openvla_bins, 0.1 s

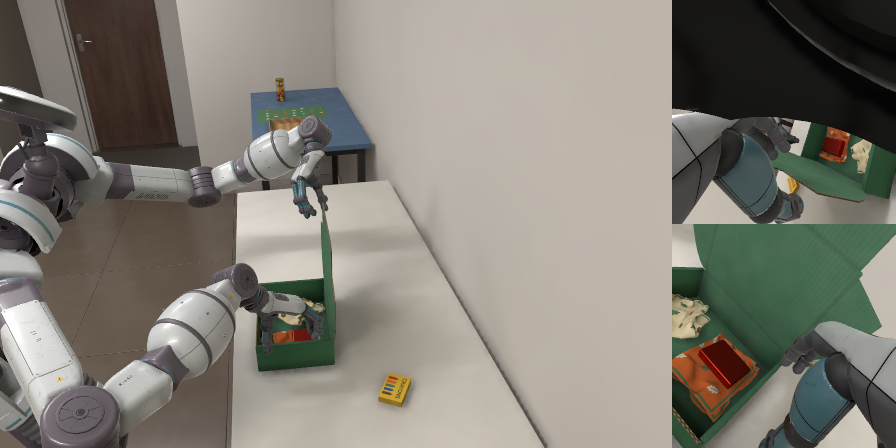R -115 292 1409, 8 88 47, 91 -26 33, 102, tips 21 -3 153, 34 120 155, 9 119 155. L -59 -48 1666, 37 93 4, 50 -23 83, 60, tips 22 -18 153, 33 -98 155, 9 -98 154. Base. Camera 1041, -3 -88 -47

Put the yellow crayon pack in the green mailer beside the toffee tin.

133 140 114 126 112 120 240 128 128 128 128 128 128 128 128 128 128 128 128 128 128 128 129 128 128 128 128 128 128 128 128 128 128 128 128
